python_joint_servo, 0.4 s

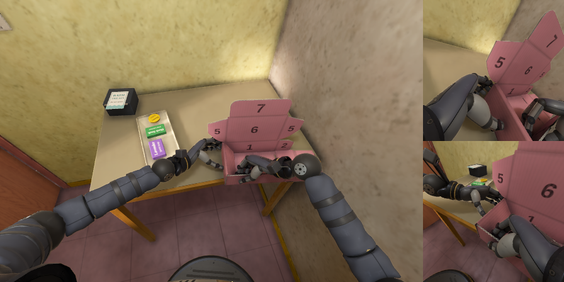R joints 6 26 -21 109 56 -66 10, 428 -76 841, -28 49 -82, 89 45 -4, 0, tips 15 40 124, 21 54 124, 4 51 124, -12 47 121, -28 51 109. L joints 24 33 -58 92 45 -6 64, 518 -10 854, 4 -91 -41, -100 -1 -8, 78, tips 8 3 124, 21 -91 126, 4 -90 125, -13 -86 122, -27 -88 109. Torso joints 739. Base. Head 3 52. Camera 125 5 1443, 61 4 -79, 6 -100 0
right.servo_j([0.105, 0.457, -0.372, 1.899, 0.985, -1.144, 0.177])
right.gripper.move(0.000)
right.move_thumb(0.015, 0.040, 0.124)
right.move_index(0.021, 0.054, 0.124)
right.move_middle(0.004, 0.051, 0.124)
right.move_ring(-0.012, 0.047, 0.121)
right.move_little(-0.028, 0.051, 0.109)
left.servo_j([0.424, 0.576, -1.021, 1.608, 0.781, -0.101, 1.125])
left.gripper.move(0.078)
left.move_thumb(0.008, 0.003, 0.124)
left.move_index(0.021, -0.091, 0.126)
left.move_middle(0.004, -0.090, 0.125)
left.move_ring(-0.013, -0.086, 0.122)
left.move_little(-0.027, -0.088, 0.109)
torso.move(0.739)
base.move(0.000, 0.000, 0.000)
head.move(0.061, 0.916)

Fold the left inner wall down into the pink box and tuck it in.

right.servo_j([0.111, 0.451, -0.378, 1.896, 0.990, -1.146, 0.178])
right.move_thumb(0.014, 0.073, 0.106)
right.move_index(0.020, 0.040, 0.118)
right.move_middle(0.005, 0.043, 0.120)
right.move_little(-0.028, 0.052, 0.109)
left.servo_j([0.013, 0.275, -0.528, 1.725, 0.374, -0.287, 1.111])
left.gripper.move(0.059)
left.move_thumb(0.015, -0.012, 0.126)
left.move_index(0.021, -0.085, 0.126)
left.move_middle(0.004, -0.089, 0.125)
left.move_ring(-0.013, -0.092, 0.122)
left.move_little(-0.028, -0.094, 0.108)
torso.move(0.738)
